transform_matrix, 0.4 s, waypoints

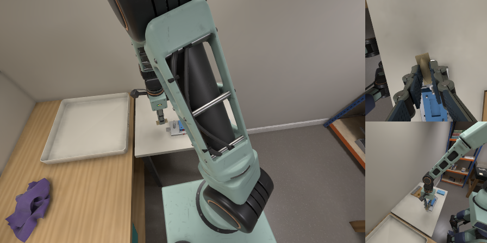R 420 141 116, 0 0 -100, 99 11 0, 15. Base. Camera -10 121 713, 55 -10 -83, -19 -98 0
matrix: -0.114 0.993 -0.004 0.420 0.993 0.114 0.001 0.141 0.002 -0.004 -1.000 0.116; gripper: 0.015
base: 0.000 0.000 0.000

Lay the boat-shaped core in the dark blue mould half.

matrix: 0.018 1.000 -0.007 0.420 1.000 -0.018 0.001 0.025 0.001 -0.007 -1.000 0.114; gripper: 0.010
